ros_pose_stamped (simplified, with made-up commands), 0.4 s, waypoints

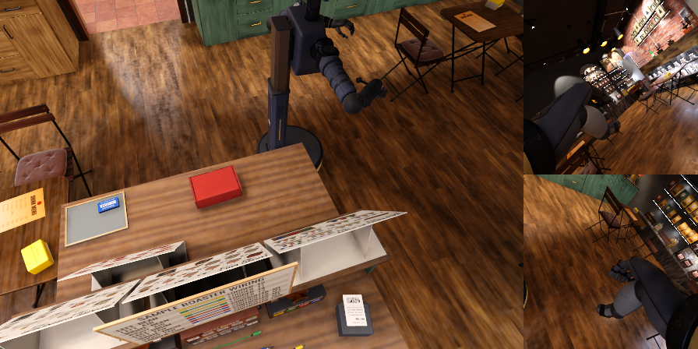R 385 -272 138, 7 5 -100, 76 64 9, 63, tips 15 8 125, 21 86 125, 4 86 126, -13 86 122, -27 88 109. L 426 270 213, 63 -44 -64, -52 37 -77, 27, tips 15 -26 124, 21 -68 125, 4 -68 126, -13 -68 121, -27 -70 109. Base. Camera -523 -1487 1382, 11 55 -82, 98 -21 -1
right_pose: {position: {x: 0.3854, y: -0.2716, z: 0.1377}, orientation: {x: 0.422, y: 0.906, z: 0.039, w: 0.018}}
right_gripper: {position: 0.0633}
right_thumb: {thumb_x: 0.0154, thumb_y: 0.0076, thumb_z: 0.1245}
right_index: {index_x: 0.0211, index_y: 0.0858, index_z: 0.1253}
right_middle: {middle_x: 0.0043, middle_y: 0.0861, middle_z: 0.1255}
right_ring: {ring_x: -0.0125, ring_y: 0.0862, ring_z: 0.1216}
right_little: {little_x: -0.0273, little_y: 0.0884, little_z: 0.1095}
left_pose: {position: {x: 0.4261, y: 0.2696, z: 0.2130}, orientation: {x: -0.415, y: 0.805, z: -0.376, w: 0.196}}
left_gripper: {position: 0.0266}
left_thumb: {thumb_x: 0.0151, thumb_y: -0.0261, thumb_z: 0.1239}
left_index: {index_x: 0.0211, index_y: -0.0676, index_z: 0.1252}
left_middle: {middle_x: 0.0037, middle_y: -0.0679, middle_z: 0.1257}
left_ring: {ring_x: -0.0126, ring_y: -0.0681, ring_z: 0.1215}
left_little: {little_x: -0.0272, little_y: -0.0703, little_z: 0.1090}
base: {forward: 0.0000, left: 0.0000, turn_left: 0.000}

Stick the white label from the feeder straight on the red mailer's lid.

right_pose: {position: {x: 0.3868, y: -0.2717, z: 0.1370}, orientation: {x: 0.422, y: 0.906, z: 0.039, w: 0.018}}
right_gripper: {position: 0.0631}
right_thumb: {thumb_x: 0.0155, thumb_y: 0.0075, thumb_z: 0.1245}
right_index: {index_x: 0.0211, index_y: 0.0862, index_z: 0.1252}
right_middle: {middle_x: 0.0042, middle_y: 0.0863, middle_z: 0.1254}
right_ring: {ring_x: -0.0125, ring_y: 0.0869, ring_z: 0.1216}
left_pose: {position: {x: 0.4276, y: 0.2695, z: 0.2124}, orientation: {x: -0.416, y: 0.805, z: -0.375, w: 0.195}}
left_gripper: {position: 0.0263}
left_thumb: {thumb_x: 0.0152, thumb_y: -0.0260, thumb_z: 0.1239}
left_index: {index_x: 0.0211, index_y: -0.0680, index_z: 0.1254}
left_middle: {middle_x: 0.0037, middle_y: -0.0678, middle_z: 0.1257}
left_little: {little_x: -0.0272, little_y: -0.0697, little_z: 0.1090}
base: {forward: 0.0229, left: -0.0006, turn_left: -0.054}
